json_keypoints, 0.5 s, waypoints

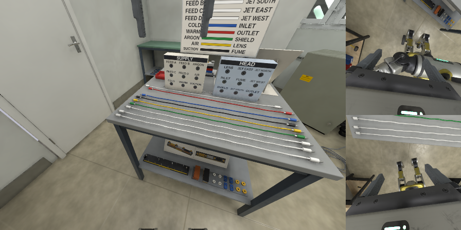R 405 1 387, 0 0 -100, 0 -100 0, 110. L 158 232 421, 0 0 -100, 0 -100 0, 110. Base. Head 0 40. Camera 126 0 405, 76 0 -65, 0 -100 0
{"right": {"points": [404.7, 0.7, 506.6, 404.5, 65.6, 386.5, 404.5, -64.4, 386.6]}, "left": {"points": [158.1, 232.0, 540.9, 157.9, 166.9, 421.0, 157.9, 296.9, 420.8]}, "base": [0.0, 0.0, 0.000], "head": [0.001, 0.701]}

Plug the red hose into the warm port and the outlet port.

{"right": {"points": [403.2, -0.9, 507.5, 403.2, 64.2, 387.6, 403.3, -65.8, 387.5]}, "left": {"points": [157.0, 231.2, 540.5, 157.0, 166.2, 420.6, 157.0, 296.2, 420.5]}, "base": [38.8, 0.2, -0.046]}
